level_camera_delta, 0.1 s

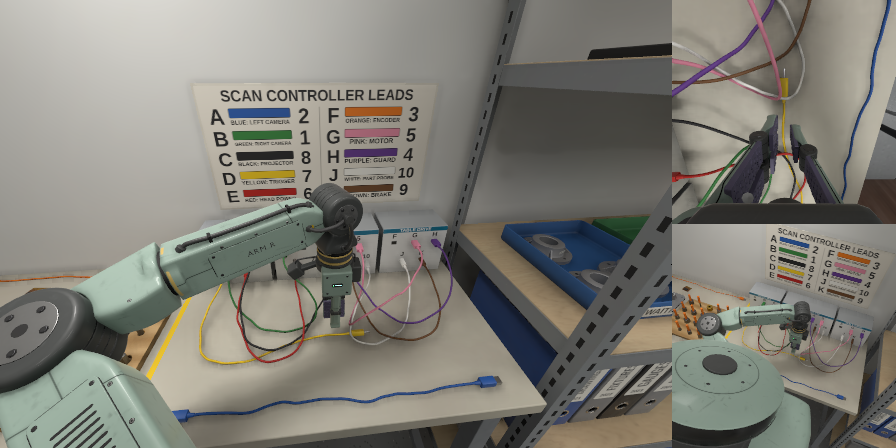R -3 433 380, -1 100 0, 11 0 -99, 15. Base. Camera 490, 0 49 87, 100 0 0

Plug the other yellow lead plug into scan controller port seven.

R500504500500500499500 B500500500
